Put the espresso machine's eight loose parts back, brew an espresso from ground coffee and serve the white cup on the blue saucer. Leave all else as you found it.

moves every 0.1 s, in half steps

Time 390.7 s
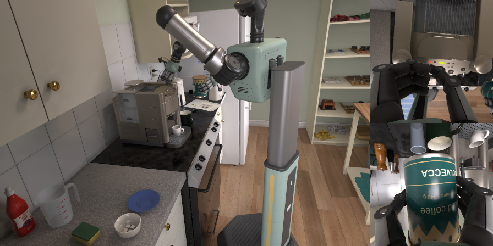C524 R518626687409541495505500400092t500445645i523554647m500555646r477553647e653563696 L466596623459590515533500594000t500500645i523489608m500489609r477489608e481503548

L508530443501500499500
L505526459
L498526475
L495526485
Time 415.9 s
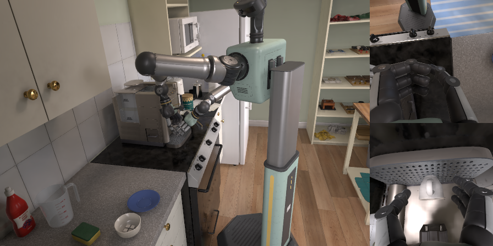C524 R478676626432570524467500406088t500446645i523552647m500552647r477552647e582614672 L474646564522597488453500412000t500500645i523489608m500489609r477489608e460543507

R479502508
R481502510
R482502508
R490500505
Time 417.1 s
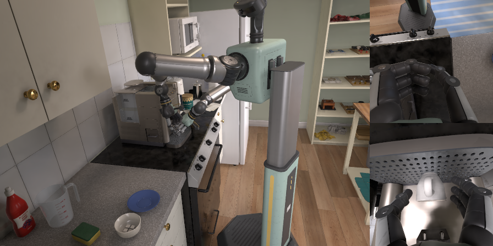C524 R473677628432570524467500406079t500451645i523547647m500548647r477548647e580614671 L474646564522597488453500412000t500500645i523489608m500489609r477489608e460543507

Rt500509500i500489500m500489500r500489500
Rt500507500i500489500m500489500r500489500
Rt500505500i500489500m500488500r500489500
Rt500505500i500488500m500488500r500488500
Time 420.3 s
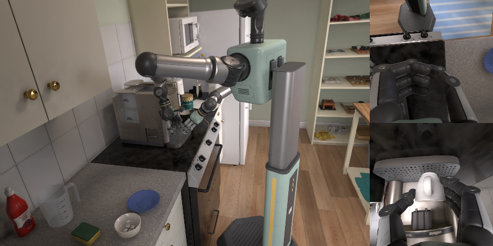C524 R488668613431570521470499405054t500461645i523526646m500532647r477529647e585616667 L474645555522597488456499410000t500500645i523489608m500489609r477489608e461543495

B467543532
B464548535
B464546536
B467543534
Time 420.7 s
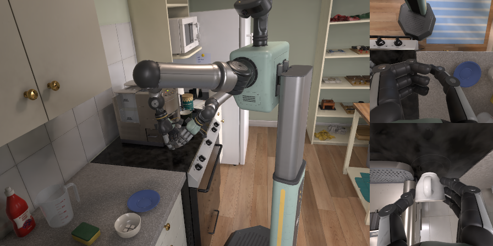C524 R481667570429570514481500402054t500461645i523526646m500532647r477529647e571616640 L474645511523597492466500406000t500500645i523489608m500489609r477489608e468544454

B473535528
B479527523
B489514512
B496507505
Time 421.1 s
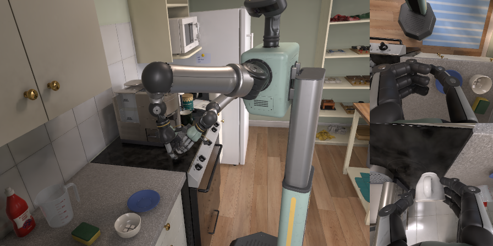C524 R480667552429569510486500401054t500461645i523526646m500532647r477529647e565617622 L477645492523597493472500404000t500500645i523489608m500489609r477489608e474544432

B496511507
B490523516
B482536525
B476546532
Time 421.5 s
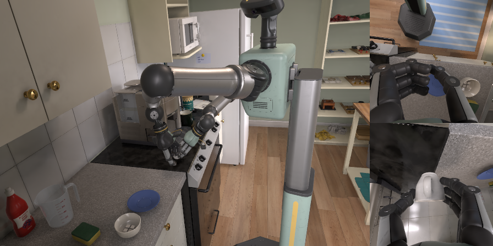C524 R476667535428570505492499400054t500461645i523526646m500532647r477529647e558617610 L476645476524597493477499403000t500500645i523489608m500489609r477489608e477544415

B473552536
B474553536
B476549534
B479543530
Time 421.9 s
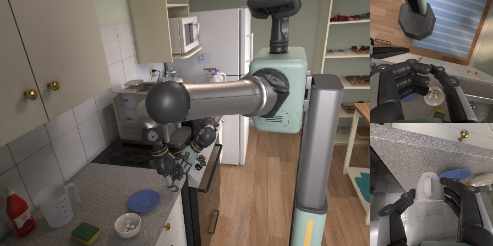C524 R474667498428570499502500400054t500461645i523526646m500532647r477529647e546617580 L479645438524597497487500401000t500500645i523489608m500489609r477489608e487544378

B484532523
B490520515
B496508506
hold
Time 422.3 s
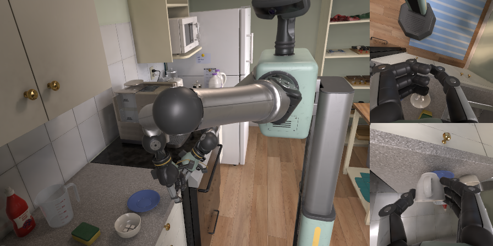C524 R474667482428569495506500400054t500461645i523526646m500532647r477529647e543617568 L482645423524597498492500400000t500500645i523489608m500489609r477489608e492544363

hold
hold
hold
hold
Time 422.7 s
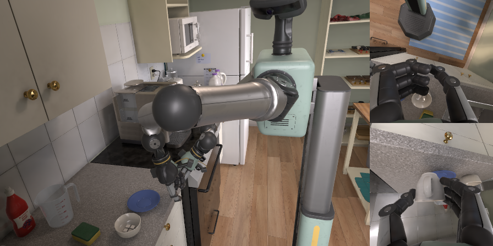C524 R473667484428570495506499400054t500461645i523526646m500532647r477529647e543617567 L482645424525597498491500400000t500500645i523489608m500489609r477489608e492544363

hold
hold
hold
hold
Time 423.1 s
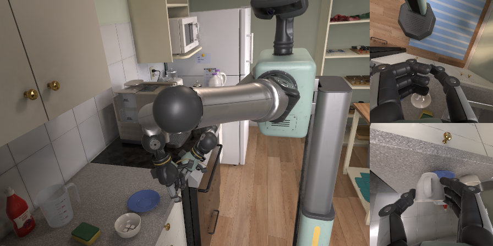C524 R474667483428570495506499400054t500461645i523526646m500532647r477529647e543617567 L482645424524597498491500400000t500500645i523489608m500489609r477489608e492544363

R485486487500490500500 L501502496
R467474474500480500500
R457480473501476499500
R453492477501474499500
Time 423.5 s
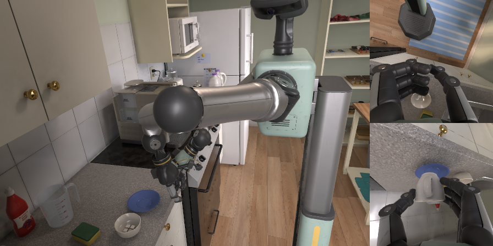C524 R467663479430570485520500402054t500461645i523526646m500532647r477529647e542618565 L482645424524597498491500400000t500500645i523489608m500489609r477489608e492544362

R451500483500472500500 L500502497
R451504486500472500500
R451510486500474500500
R448512483500476500500
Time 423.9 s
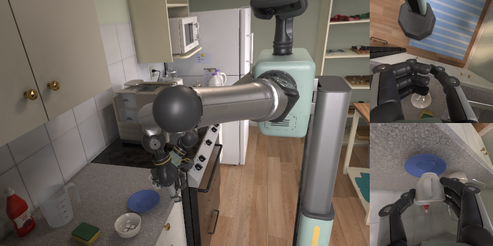C524 R455664476435570471540500408054t500461645i523526646m500532647r477529647e538614565 L482645424524597498491500400000t500500645i523489608m500489609r477489608e492544363

R448512483500486500500
R452514485
R457514486
R465512488
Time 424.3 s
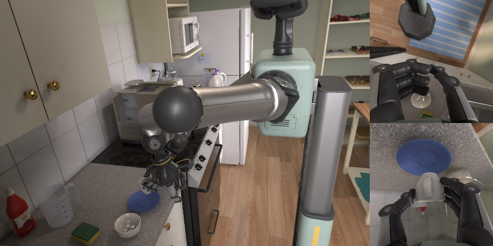C524 R445667473436570469543500410054t500461645i523526646m500532647r477529647e533612559 L482645424524597498491500400000t500500645i523489608m500489609r477489608e492544362

R480508493
hold
Rm500492498r500492498
hold
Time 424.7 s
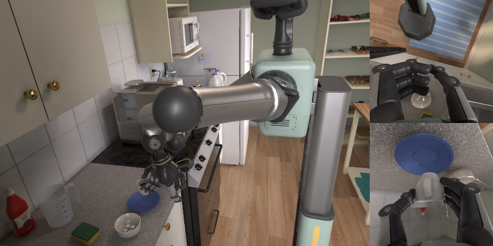C524 R443668472436570469543499410054t500461645i523526646m500532647r477529647e532611557 L482645424524597498491500400000t500500645i523489608m500489609r477489608e492544362

hold
hold
R498502496
R498506493
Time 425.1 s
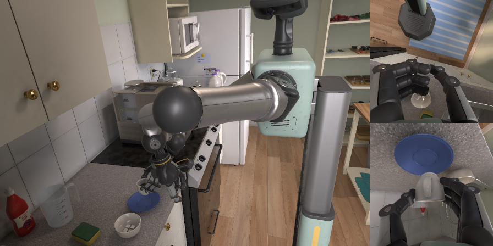C524 R443668472436570469543500410053t500461645i523526646m500532647r477529647e532611557 L482645424524597498491500400000t500500645i523489608m500489609r477489608e492544362

hold
hold
hold
R493516499501498501500
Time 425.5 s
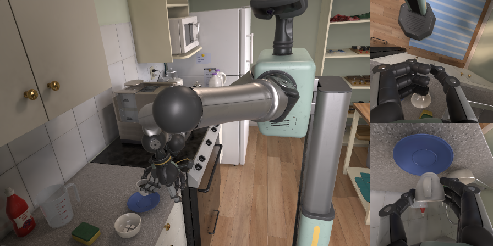C524 R443669472436570469543500410053t500461645i523526646m500532647r477529647e532612557 L482645424524597498491500400000t500500645i523489608m500489609r477489608e492544362

R484530500503498500500
R484536500503498500500
R484536500503500500500
R492540501
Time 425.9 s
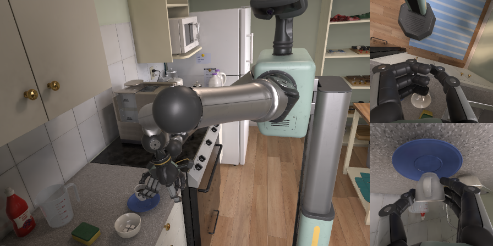C524 R439676473436571470544501410053t500461645i523526646m500532647r477529647e531612554 L482645424524597498491500400000t500500645i523489608m500489609r477489608e492544362

R497536497e505502510
R501524499
hold
hold
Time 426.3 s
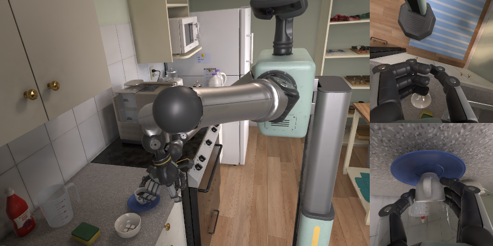C524 R439680473436571470544501410053t500461645i523526646m500532647r477529647e531613552 L482645424524597498491500400000t500500645i523489608m500489609r477489608e492544362

hold
hold
R500502497
R500506497
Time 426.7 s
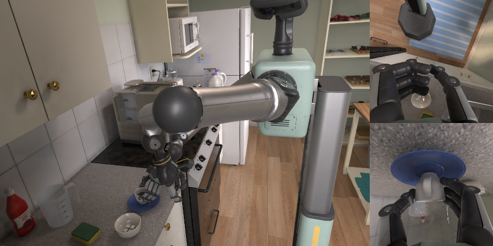C524 R439680473436571470544501410053t500461645i523526646m500532647r477529647e531613552 L482645424524597498491500400000t500500645i523489608m500489609r477489608e492544362

R501510496
R501512496
R500512497
R501514499
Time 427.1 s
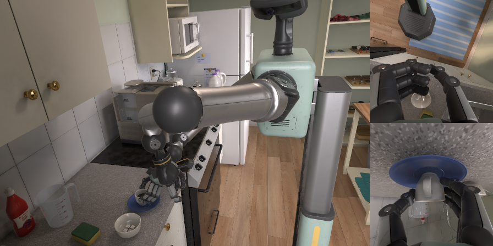C524 R439682473436570470544501410053t500460645i523525646m500532646r477529646e531613551 L482645424524597498491500400000t500500645i523489608m500489609r477489608e492544362

R503500497 L501502496
hold
hold
hold
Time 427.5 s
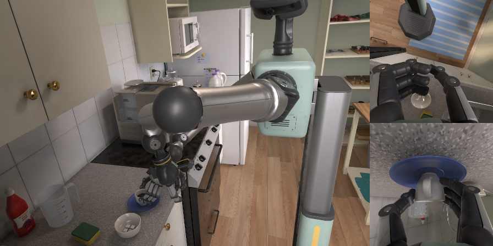C524 R439682473436571470544501410053t500460645i523525646m500532646r477529646e531613552 L482645424525597498491500400000t500500645i523489608m500489609r477489608e492544362

R500500497
hold
Rt500509499i500498500m500494499r500495499
Rt500504500i500499500m500498500r500498500
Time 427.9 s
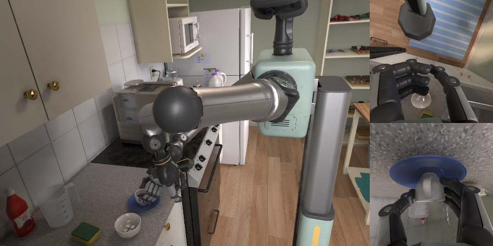C524 R439682473436571470544501410054t500460645i523526646m500532646r477529646e531613551 L482645424524597498491500400000t500500645i523489608m500489609r477489608e492544362

Rt500499500i500500499m500501500r500501500
Ri500501500
Rt500499500m500501500
Rt500499500i500501500m500501500r500501500
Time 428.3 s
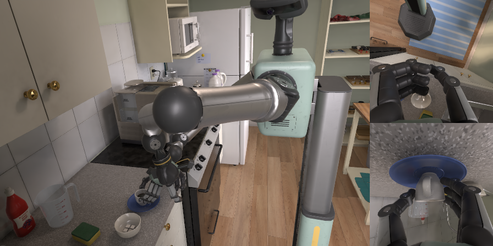C524 R439682473436571470544501410057t500458645i523527646m500533647r477530647e531613551 L482645424524597498491500400000t500500645i523489608m500489609r477489608e492544362

Rt500497500i500503500m500502500r500503500
Rt500494500i500508500m500507500r500508500
Rt500491500i500515500m500511500r500513500
Rt500489500i500518500m500513500r500515500
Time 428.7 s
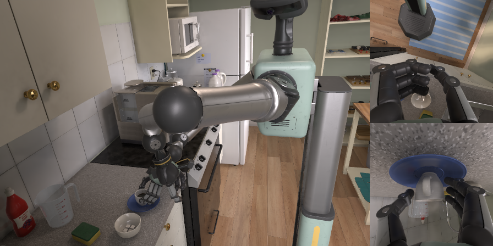C524 R439682473436571470544501410072t500452645i523537646m500541647r477540647e531613551 L482645424524597498491500400000t500500645i523489608m500489609r477489608e492544362

Rt500489500i500517500m500512500r500514500
Ri500512500m500509500
Rt500496500m500505500r500505500
Rt500499500
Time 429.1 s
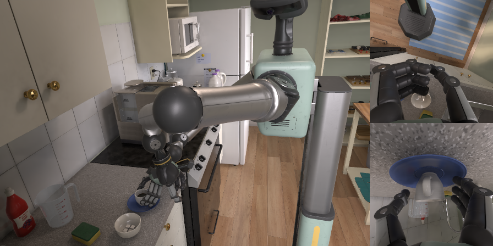C524 R439682473436571470544501410090t500444645i523551647m500551647r477551647e531613551 L482645424524597498491500400000t500500645i523489608m500489609r477489608e492544362

Rt500501500
Rt500502500
R501500496t500502500
R506478500
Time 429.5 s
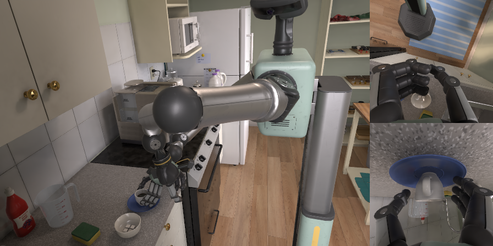C524 R439682472436571470544501410088t500445645i523552647m500552647r477551647e531613551 L482645424524597498491500400000t500500645i523489608m500489609r477489608e492544362

R510452501
R512440505
R514440502
R513438503
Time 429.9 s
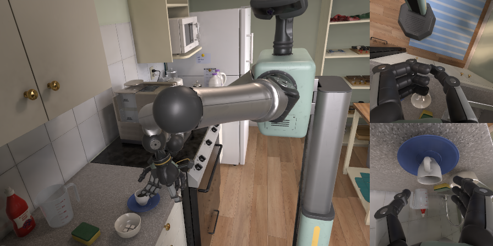C524 R442668474436571470544501410088t500446645i523552647m500552647r477551647e531611557 L482645424524597498491500400000t500500645i523489608m500489609r477489608e492544362

R511440502 L501502496
R511440502
R511442502
R508462499e505484531
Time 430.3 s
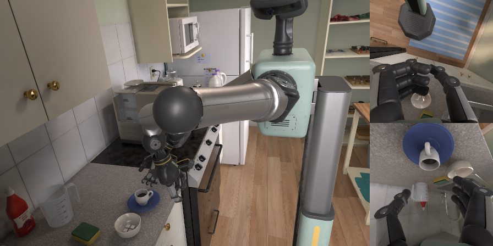C524 R444655475436570470544501410088t500446645i523552647m500552647r477551647e530608560 L482645424524597498491500400000t500500645i523489608m500489609r477489608e492544362

hold
hold
hold
hold
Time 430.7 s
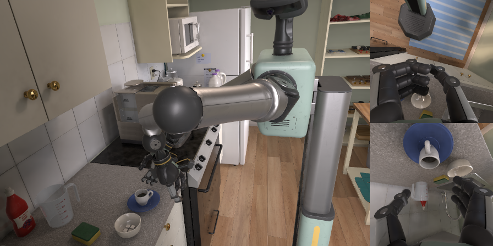C524 R444655475436571470544501410088t500446645i523552647m500552647r477551647e530606561 L482645424524597498491500400000t500500645i523489608m500489609r477489608e492544362

hold
hold
hold
hold
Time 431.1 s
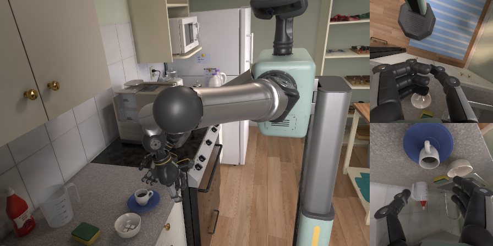C524 R445655475436571470544501410088t500446645i523552647m500552647r477551647e530606561 L482645424524597498491500400000t500500645i523489608m500489609r477489608e492544362

hold
hold
hold
hold
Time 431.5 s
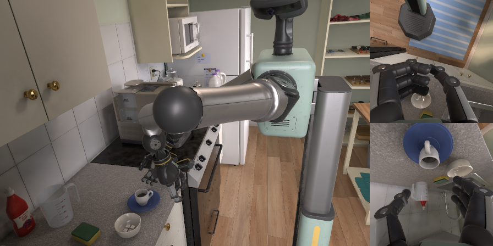C524 R444655475436571470544501410088t500446645i523552647m500552647r477551647e530606561 L482645424524597498491500400000t500500645i523489608m500489609r477489608e492544362

hold
hold
hold
hold
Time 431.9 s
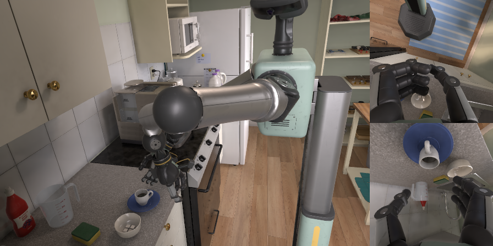C524 R445655475436571470544501410088t500446645i523552647m500552647r477551647e530606561 L482645424524597498491500400000t500500645i523489608m500489609r477489608e492544362

done
